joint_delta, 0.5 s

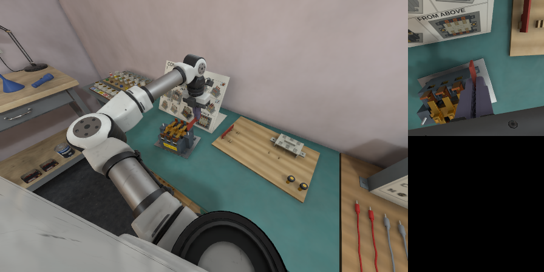R joints -75 101 81 95 78 97 -11, 710 228 147, 0 0 -100, -19 -98 0, 3. Torso joints 611. Base. Head 20 47. Camera 245 27 552, 64 23 -73, 34 -94 0

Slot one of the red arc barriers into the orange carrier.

R414491505468516504575497 B500500500
